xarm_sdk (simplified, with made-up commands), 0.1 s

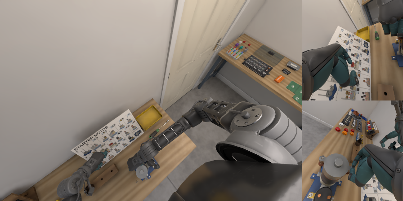R 233 49 198, -7 2 -100, 34 94 0, 0, tips 18 37 106, 19 57 109, 6 44 70, -10 41 62. L 401 161 232, 0 0 -100, -34 94 0, 13, tips 17 -27 106, 18 -67 108, 6 -44 74, -10 -40 66. Base. Camera 200 -46 1026, 28 -32 -90, -75 -66 0
right.set_servo_cartesian([232.9, 49.2, 197.8, -180.0, -4.0, 159.9])
right.set_gripper_position(0)
right.move_thumb(17.8, 36.5, 106.4)
right.move_index(18.9, 56.9, 108.5)
right.move_middle(6.3, 44.2, 70.3)
right.move_ring(-10.0, 41.2, 62.2)
left.set_servo_cartesian([401.0, 160.8, 232.1, 179.8, 0.2, -159.9])
left.set_gripper_position(117)
left.move_thumb(17.0, -27.0, 106.0)
left.move_index(17.7, -66.8, 107.7)
left.move_middle(6.0, -43.6, 74.0)
left.move_ring(-10.0, -40.0, 65.9)
base.move(0.0, 0.0, 0.0)

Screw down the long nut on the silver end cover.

right.set_servo_cartesian([232.3, 49.0, 197.7, -179.9, -4.0, 159.9])
right.set_gripper_position(15)
right.move_thumb(18.7, 34.0, 105.9)
right.move_index(18.0, 60.4, 108.5)
right.move_middle(6.3, 44.2, 70.4)
right.move_ring(-10.0, 41.1, 61.8)
left.set_servo_cartesian([400.7, 160.8, 231.9, 179.8, 0.2, -159.9])
left.set_gripper_position(119)
left.move_thumb(16.9, -27.0, 106.0)
left.move_index(17.7, -66.7, 107.6)
left.move_middle(6.0, -43.7, 74.2)
left.move_ring(-9.9, -40.0, 65.1)
base.move(0.0, -0.2, 0.0)
